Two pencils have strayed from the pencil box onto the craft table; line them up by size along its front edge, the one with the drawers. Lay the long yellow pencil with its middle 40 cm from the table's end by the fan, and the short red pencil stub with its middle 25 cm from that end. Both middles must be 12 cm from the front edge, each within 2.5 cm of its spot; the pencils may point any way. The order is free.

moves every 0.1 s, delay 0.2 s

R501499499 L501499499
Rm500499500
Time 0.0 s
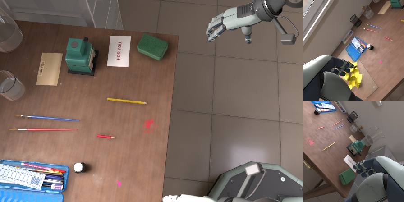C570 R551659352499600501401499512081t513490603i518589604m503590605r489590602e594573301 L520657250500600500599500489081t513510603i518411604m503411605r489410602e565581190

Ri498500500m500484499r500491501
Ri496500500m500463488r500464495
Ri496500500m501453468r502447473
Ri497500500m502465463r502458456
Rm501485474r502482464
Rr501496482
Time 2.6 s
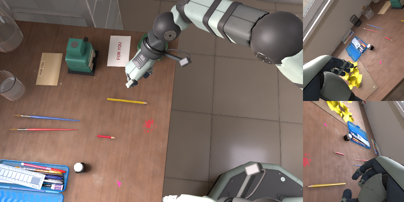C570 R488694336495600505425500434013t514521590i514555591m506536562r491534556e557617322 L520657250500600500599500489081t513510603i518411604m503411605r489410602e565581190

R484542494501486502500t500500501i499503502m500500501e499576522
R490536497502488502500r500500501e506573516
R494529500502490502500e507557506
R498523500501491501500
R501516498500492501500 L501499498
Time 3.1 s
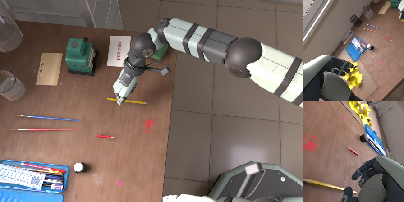C570 R480713333492600506441500419009t514524591i514555592m505536563r491534555e556646330 L520657251500600500599500489081t513510603i518411604m503411605r489410602e565580190

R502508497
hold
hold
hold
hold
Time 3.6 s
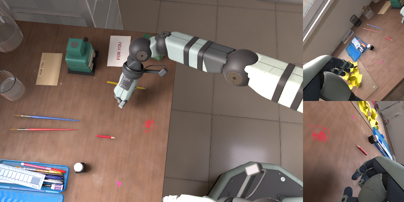C570 R479720334491599505449500414009t514524591i514555592m505536563r491534555e557657329 L520657250500600500599500489081t513510603i518411604m503411605r489410602e565581190

hold
R502493502500503500500t500498500i500502500
R502488508500507500500
R502487518500511500500t500498500
R503492525500513500500
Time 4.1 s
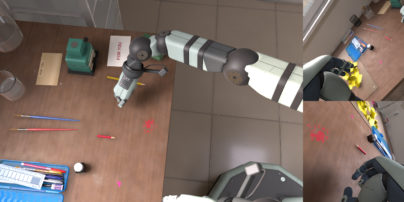C570 R479718336491599506445500417011t514523591i514557592m505536563r491534555e558656330 L520657250500600500599500489081t513510603i518411604m503411605r489410602e565581190

R503499530501513500500
R503504529501513500500
R502508523500512500500
R502508516500509500500
R502505507501505500500
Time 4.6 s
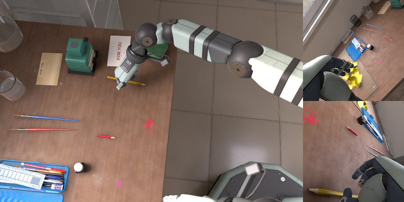C570 R479718350493599507427500432012t514522591i514557592m505536563r491534555e561656334 L520657250500600500599500489081t513510603i518411604m503411605r489410602e565581190

hold
hold
hold
hold
hold
R502499497
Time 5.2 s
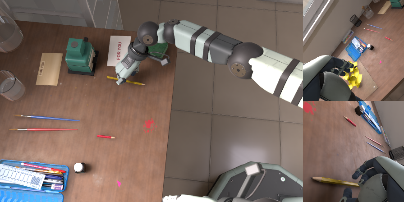C570 R479720352493599508424500435012t514522591i514557592m505536563r491534555e561658334 L520657250500600500599500489081t513510603i518411604m503411605r489410602e565581190

R500501496
R499503496
R501504496
R502504497
R503505498
R503505498
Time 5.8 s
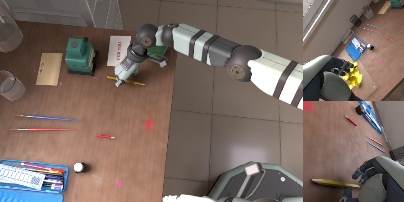C570 R479722352493599508424500435012t514522591i514557592m505536563r491534555e560659333 L520657250500600500599500489081t513510603i518411604m503411605r489410602e565581190

R502504499
R502504499
R502504498
R502504498
R502504498i500501500
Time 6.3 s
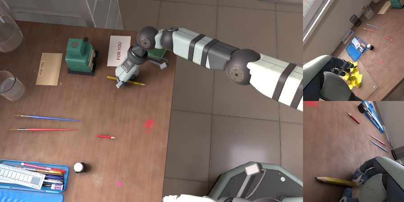C570 R479725352493599508424500435012t514522591i514557592m505536563r491534555e560662332 L520657250500600500599500489081t513510603i518411604m503411605r489410602e565581190

R503498498
hold
hold
hold
hold
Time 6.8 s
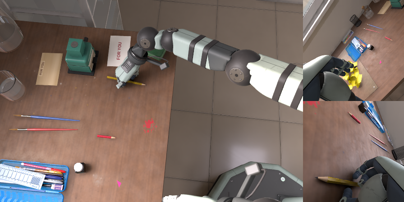C570 R479725352493599508424500435013t514522591i515557591m505536563r491534555e560662332 L520657250500600500599500489081t513510603i518411604m503411605r489410602e565581190

hold
R503499498t500502500i500498500
Rt500505500i500495500e500496502
R503499497
R503499498i500495501
Ri500495501
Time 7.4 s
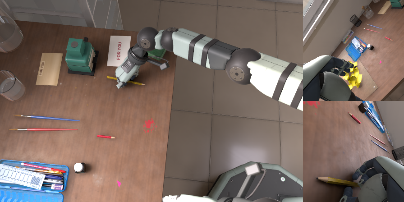C570 R479725351493599508424500435007t514525591i515553591m505536563r491534555e560660332 L520657250500600500599500489081t513510603i518411604m503411605r489410602e565581190

Rt500501500i500495500
Rt500502500i500495500
Rt500503500i500495500
Rt500499500i500499500
Rt501501499i501499499m500500499r500500499
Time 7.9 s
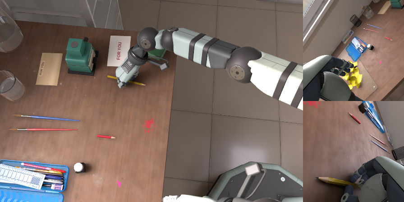C570 R479725351493599508424500435001t514528591i515547592m505536563r491534555e560660333 L520657250500600500599500489081t513510603i518411604m503411605r489410602e565581190

Rt501503498i501498498m500500497r500500497
hold
R502499498t500504499i500496499m500500497
Rm500500497r500500498
Rr500500498
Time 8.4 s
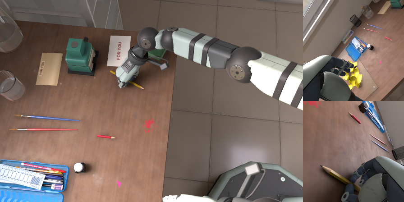C570 R479725352493599508424500435000t515529590i516546591m505536560r491534553e560660333 L520657250500600500599500489081t513510603i518411604m503411605r489410602e565581190

R502498498m500500497r500500498
R502494498r500500498e500494502
R502489498t501504499i501496498m500500498r500501498e500486505
R502483498e500481506
R502481498e500480505
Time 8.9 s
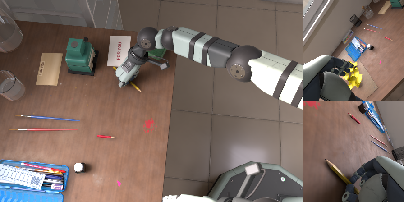C570 R479724352493599508424500435000t514530590i516545591m506537556r491534550e560657334 L520657250500600500599500489081t513510603i518411604m503411605r489410602e565580190

R502486498m500501499r500501499e500486503
R502494498e500497500
R502499498499500500500e501502500
Re500502500
hold
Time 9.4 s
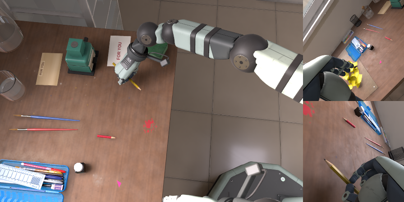C570 R479719351493599508424500435000t515530590i516545592m506537554r491536548e561651335 L520657250500600500599500489081t513510603i518411604m503411605r489410602e565580190

hold
R502498498
hold
R502496493
R503493484
R503490474
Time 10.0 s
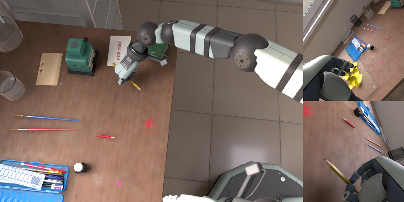C570 R479719351493600507424500435000t515530590i516545592m506538554r491536548e561649336 L520657250500600500599500489081t513510603i518411604m503411605r489410602e565581190

R505490465
R506492457
R506494450
R507498446
R507501444
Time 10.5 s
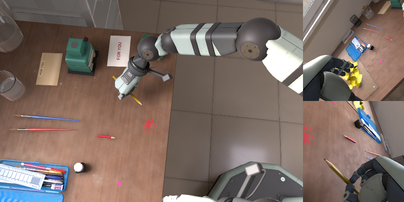C570 R481715332493599508424500435000t515530590i516545592m506538554r491536548e559629332 L520657250500600500599500489081t513510603i518411604m503411605r489410602e565581190

R507505446t500503499i501495498
R506508451
R505511460
R504514470
R503515480
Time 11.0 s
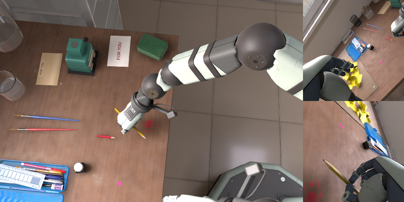C570 R484718307493599508424500435000t515530590i517544592m506538554r491536548e554622321 L520657250500600500599500489081t513510603i518411604m503411605r489410602e565581190

R502512490
R501508496t500502499i500498498
R501504499t500501500i500499500
Rt500499500i500501500
R501500500
